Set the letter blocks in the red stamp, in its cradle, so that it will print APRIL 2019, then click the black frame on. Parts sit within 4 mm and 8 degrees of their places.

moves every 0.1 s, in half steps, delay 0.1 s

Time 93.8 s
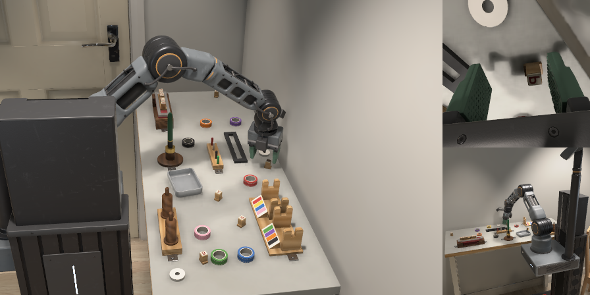C532 R544717586507598519594500466059e471626553

R499512503
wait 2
R500498500500500500460
R500500500500500500460
R500500500500500500460
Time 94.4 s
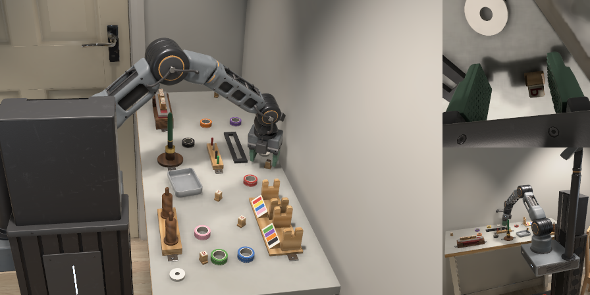C532 R544720587507598519594500466059e472628553

hold
R500500500500500500460
R500500500500500500460
R500500500500500500464
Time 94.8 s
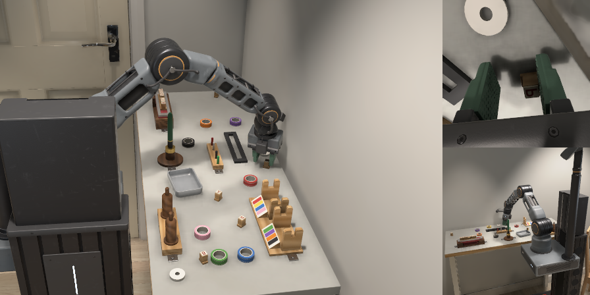C532 R544720587507598519594500466035e472628554

hold
hold
hold
hold
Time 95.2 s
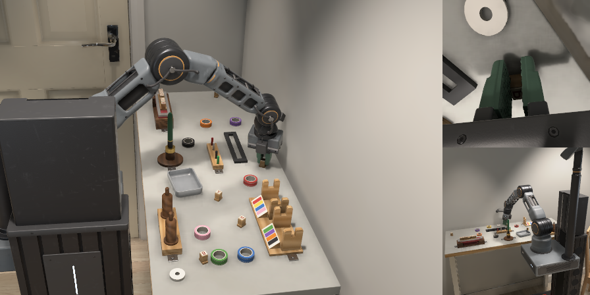C532 R544720587507598519594500466013e472628553

hold
R498478501500506500500
R496456505500514500500
R480436515500530500500
R465434525500544500500
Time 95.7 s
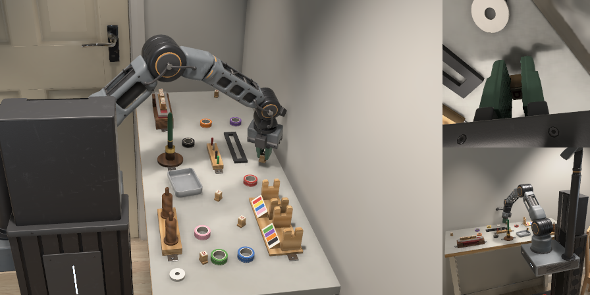C532 R543714587508598519591500459013e470626553

R451442532500550500500
R447458536498548501500
R448472538501548502500
R448480535501548502500
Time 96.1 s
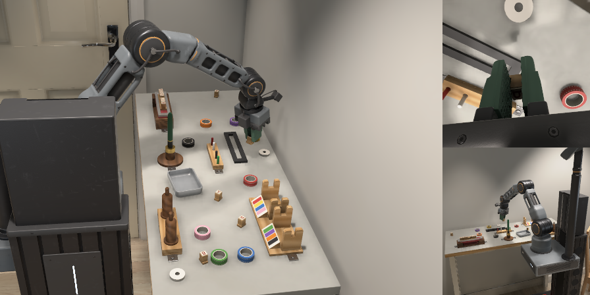C532 R533703594514598514572499430013e459617554

R449484533500548500500
R450488535500546500500
R450492535500546500500
R451492532500546500500
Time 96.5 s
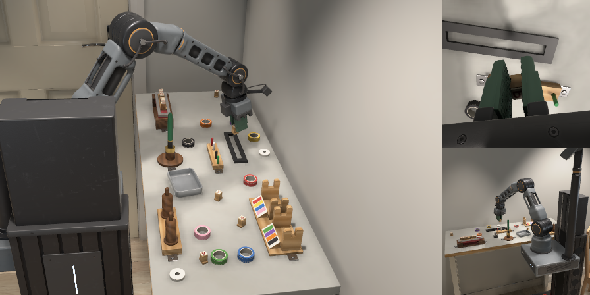C532 R523700602519598509544500410013e451613556

R451492532500548500500
R451496532501548502500
R450498535501548502500
R450498535500550500500
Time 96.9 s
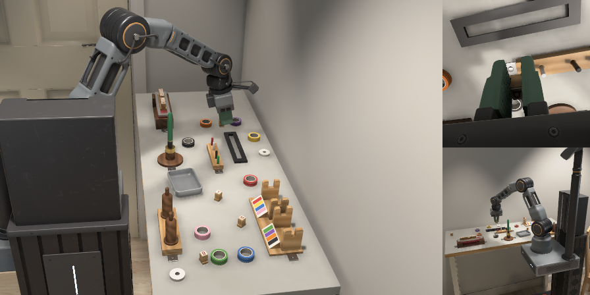C532 R512699608520598502511500401013e446611558

R448498534500552500500
R446500535500552500500
R444500535500554500500
R443500538500556500500
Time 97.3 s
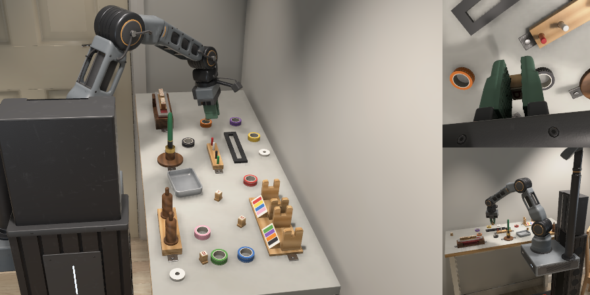C532 R501698616520598495474500403013e442611562

R441500539500556500500
R438500541500558500500
R432500544500560500500
R429500545501562502500
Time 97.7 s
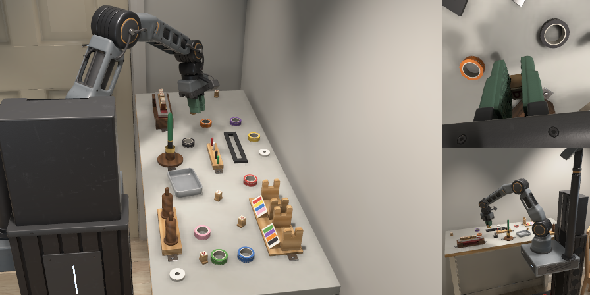C532 R489698624516598487437500422013e439612567

R425502547501562502500
R423502551500562500500
R419504553500558500500
R419506553500554500500
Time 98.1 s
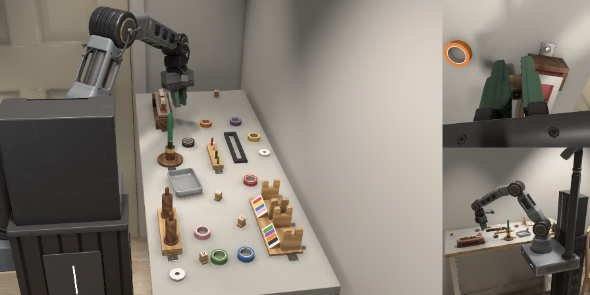C532 R473698635509598481410500457013e436615574

R438512541500542500500
R462514526500526500500
R483510511501512502500
R496504505
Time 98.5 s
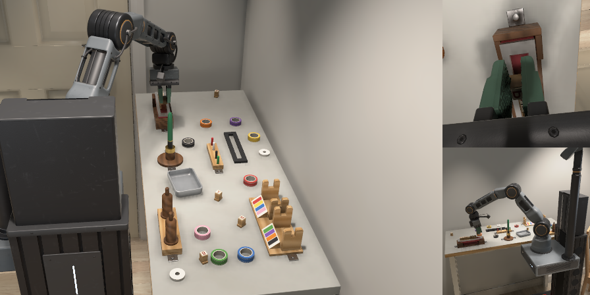C532 R461701642504598479402500482013e433618580

hold
hold
R500508500
R500516500
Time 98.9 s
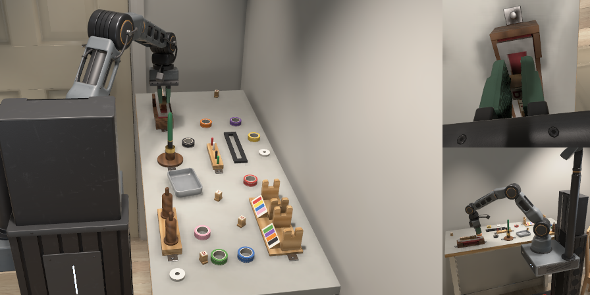C532 R461701643503598479402499482013e433618580

R500522500
R500522500
R500518500
R501514502
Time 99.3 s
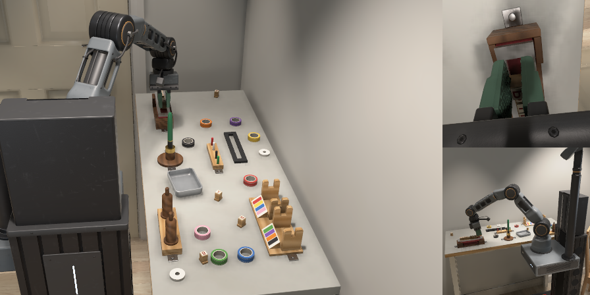C532 R461706643503598479402499482013e433620582

R501510502
R501510502
R501508502
R500508500
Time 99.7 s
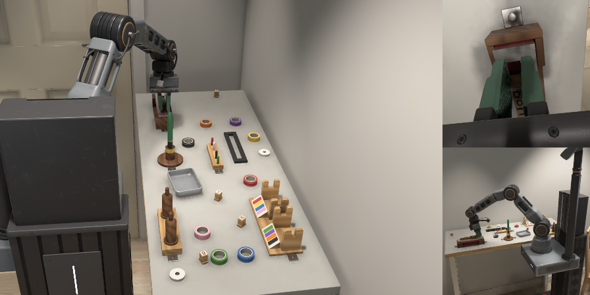C532 R461708643503598479402499482013e434621583

R500506500
hold
hold
R500500500499500498512
hold
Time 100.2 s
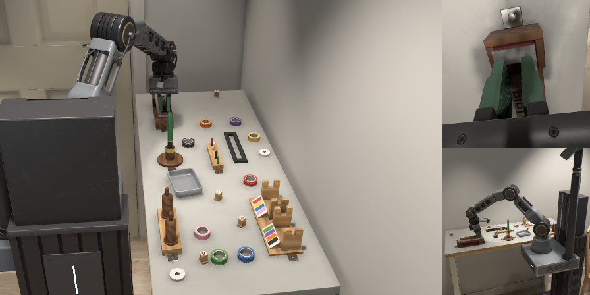C532 R461709643503598479402500482013e434621583

hold
hold
hold
hold
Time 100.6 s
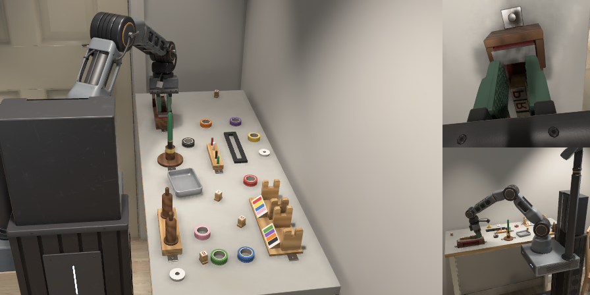C532 R461709643504598479402500482025e433621583

R500490500
R500470500
R516452501503492501500
R542444499505478502500
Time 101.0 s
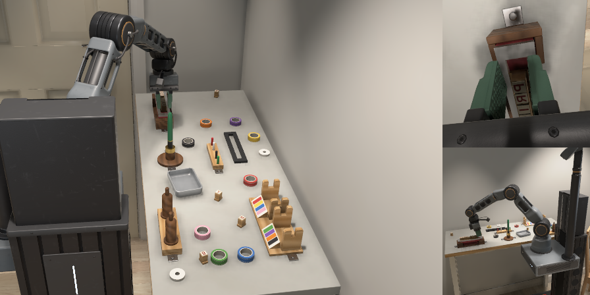C532 R461705643504598479402500482025e433620582

R571456497508464503512
R588480495509460504500
R580502495509464504500
R556516496505476502500
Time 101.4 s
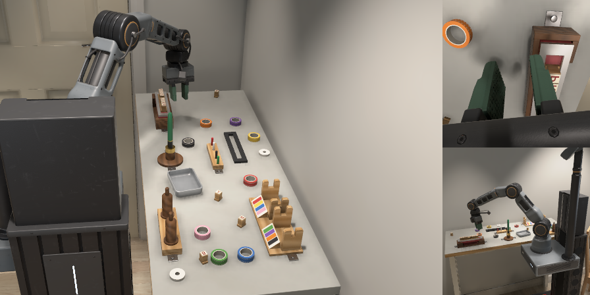C532 R476698642506599486409500458033e437618579

R529516499503488501500
R510510502
hold
hold
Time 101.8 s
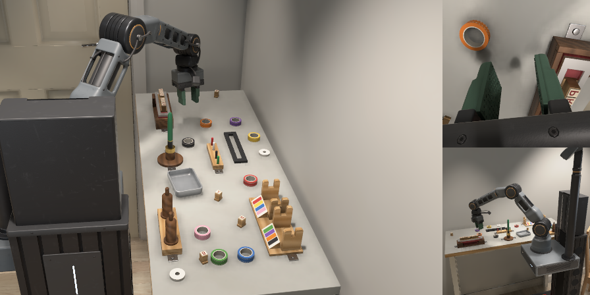C532 R482700642506599489413500451037e441620579

hold
B503500500
B513500500
R500500500 B528500500
B542500500
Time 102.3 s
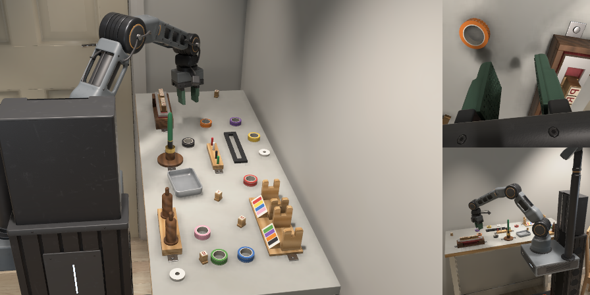C532 R482700643506599489413500451037e440620581

B552500500
B559500499
B562500499
B561500499
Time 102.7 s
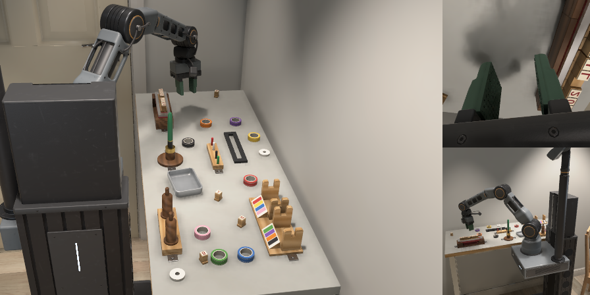C532 R479700664506599489413500451037e437620601

B556500500
B547500500
B535500500
B521500499
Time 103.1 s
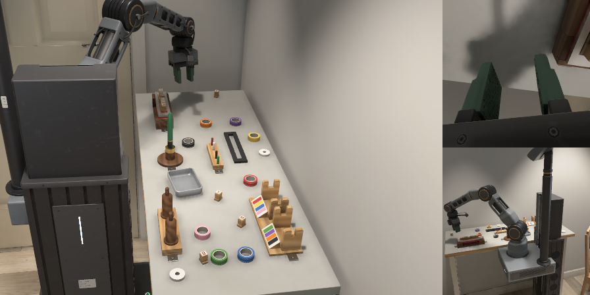C532 R475700689506599489413500451037e433620628

hold
hold
hold
hold
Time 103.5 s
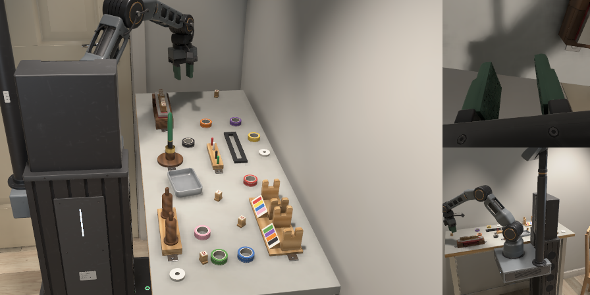C532 R474700692506599489413500451037e433620629

R518494509501490502500
R540488517504478503500
R566490529506464504500
R581496535506452504500
